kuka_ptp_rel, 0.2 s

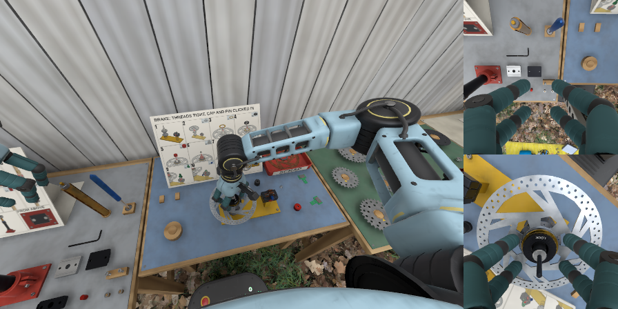R joints 91 32 -105 116 -96 77 139, 374 -67 884, 0 0 -100, -58 81 0, 49, tips 19 -32 131, 19 33 131, -19 30 131, -19 -32 131. L joints 147 81 -124 118 -72 106 -53, 368 352 1099, 0 0 -100, 0 -100 0, 24, tips 19 20 131, 19 -20 131, -19 -20 131, -19 20 131. Torso joints 692. Base. Camera 129 -15 1390, 64 -14 -75, -21 -98 0

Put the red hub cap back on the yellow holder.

R: PTP_REL {A1 2.42, A2 0.85, A3 2.50, A4 1.15, A5 3.37, A6 2.56, A7 -0.29}
R: GRIP(46.2)
L: PTP_REL {A1 0.03, A2 0.04, A3 0.02, A4 0.06, A5 0.01, A6 0.03, A7 0.04}
L: GRIP(23.8)
